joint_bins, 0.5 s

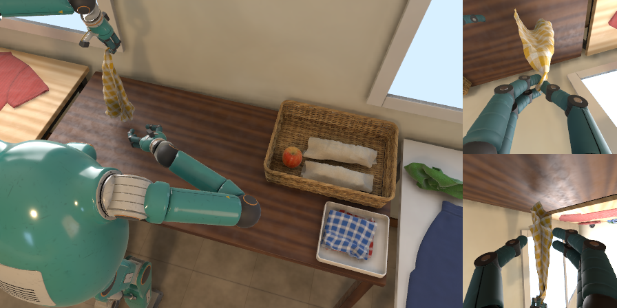R joints 31 66 -43 142 23 -35 -51, 391 -72 942, 57 71 -40, -78 63 0, 40, tips 0 -29 146, 12 28 146, -12 28 147. L joints 149 44 -113 86 -58 72 131, 521 47 1187, 34 3 -94, 29 95 14, 0, tips 0 7 146, 12 -5 147, -12 -2 147. Torso joints 468. Base. Camera -381 -610 2050, 56 15 -81, 28 -96 2

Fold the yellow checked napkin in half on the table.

128 128 128 128 128 128 128 81 128 128 128 128 128 128 128 128 128 131 115 119 115 133 138 166 0 128 128 128 128 128 128 128 128 128 128 128 128 128
